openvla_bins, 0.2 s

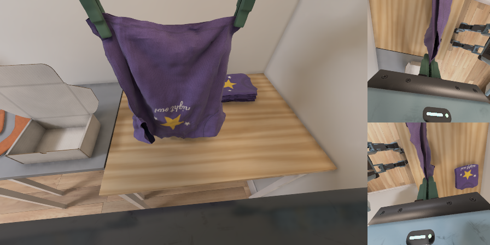R 116 -215 298, -14 63 77, -10 -78 62, 2. L -159 -188 290, 14 60 79, 9 79 -61, 3. Base. Head -5 52. Camera 550, 0 -62 -79

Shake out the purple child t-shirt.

128 128 128 128 128 128 1 128 128 128 128 128 128 0 128 128 128 128 128
